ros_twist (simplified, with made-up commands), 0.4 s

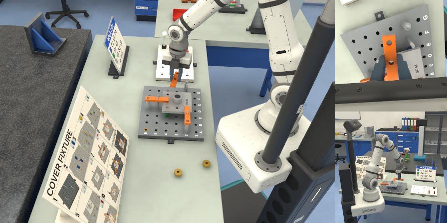R 416 253 983, 0 1 -100, -64 -76 0, 22. Base. Camera -497 772 1816, 63 -34 -70, -44 -90 4

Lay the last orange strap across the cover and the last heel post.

twist: {linear: {x: -0.040, y: -0.098, z: -0.033}, angular: {x: 0.00, y: 0.00, z: 0.42}}
gripper: {position: 0.011}
cmd_vel: {linear: {x: 0.000, y: 0.000}, angular: {z: 0.000}}
